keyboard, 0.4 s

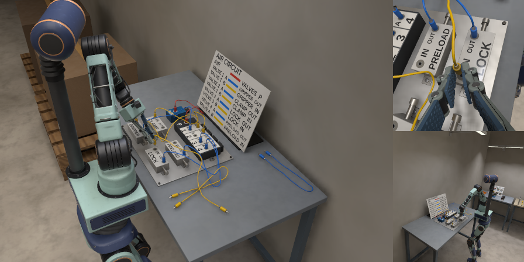R -193 1063 1330, 54 77 -34, -52 0 -85, 13. Base. Camera 1161, 0 61 79, 100 -1 0

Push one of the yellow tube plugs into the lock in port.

> a1 f5 x13
